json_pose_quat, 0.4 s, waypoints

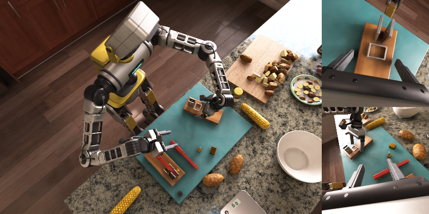R 434 -176 186, 40 71 -57, 87 -49 0, 60. L 446 108 37, -48 -7 -87, -15 99 1, 110. Base. Camera 615 -450 1191, -28 34 -90, 82 57 -4
{"right": {"position": [0.434, -0.176, 0.186], "rotation": [0.233, -0.765, -0.448, -0.399], "gripper": 0.060}, "left": {"position": [0.446, 0.108, 0.037], "rotation": [0.251, 0.073, -0.965, 0.015], "gripper": 0.110}, "base": [0.000, 0.000, 0.000]}

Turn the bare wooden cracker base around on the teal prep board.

{"left": {"position": [0.443, 0.108, 0.033], "rotation": [0.251, 0.074, -0.965, 0.015], "gripper": 0.070}}
